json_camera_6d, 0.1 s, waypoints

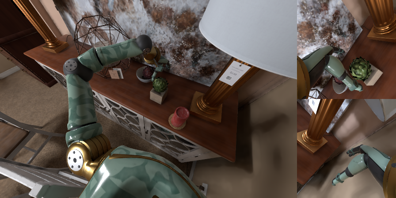R 459 85 253, 0 57 82, 48 -72 50, 81, tips 13 -10 103, 18 89 104, 3 90 105. L 62 -125 498, 0 57 82, -70 59 -40, 81, tips 13 19 99, 18 -97 100, 4 -97 100. Camera 1470, 0 -57 -82
{"right": {"position": [0.459, 0.085, 0.253], "rotation": [-0.875, -0.396, 0.279, 0.485, -0.719, 0.498], "gripper": 0.081, "thumb": [0.013, -0.010, 0.103], "index": [0.018, 0.089, 0.104], "middle": [0.003, 0.090, 0.105]}, "left": {"position": [0.062, -0.125, 0.498], "rotation": [0.718, 0.572, -0.398, -0.696, 0.593, -0.404], "gripper": 0.081, "thumb": [0.013, 0.019, 0.099], "index": [0.018, -0.097, 0.100], "middle": [0.004, -0.097, 0.100]}}

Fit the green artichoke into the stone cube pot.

{"right": {"position": [0.459, 0.085, 0.253], "rotation": [-0.875, -0.396, 0.279, 0.484, -0.720, 0.498], "gripper": 0.081, "thumb": [0.013, -0.010, 0.103], "index": [0.018, 0.089, 0.104], "middle": [0.003, 0.090, 0.105]}, "left": {"position": [0.056, -0.128, 0.477], "rotation": [0.718, 0.571, -0.398, -0.696, 0.592, -0.406], "gripper": 0.081, "thumb": [0.012, 0.020, 0.099], "index": [0.018, -0.097, 0.100], "middle": [0.004, -0.097, 0.100]}}
